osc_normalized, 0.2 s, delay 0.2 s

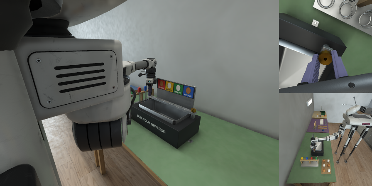R 798 396 945, 0 0 -100, 81 59 0, 26. Base. Camera 138 -251 1275, 61 72 -33, 76 -65 -1

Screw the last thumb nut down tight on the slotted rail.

[-0.002, -0.001, 0.000, 0.000, 0.001, -0.012, 0.32, 0.000, 0.000, 0.000]
